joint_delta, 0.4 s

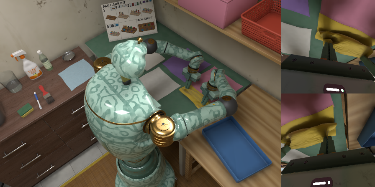R joints 92 18 -109 71 -98 96 -152, 484 -103 60, -37 5 -93, -15 -99 0, 3. L joints 92 8 -110 58 -96 97 -159, 500 56 56, -37 -5 -93, 9 -100 2, 2. Torso joints 302. Base. Camera -164 -615 1237, 27 56 -79, 80 -59 -14

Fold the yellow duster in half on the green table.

R536551510630498508571502 L540564516667496492603499 B500500500
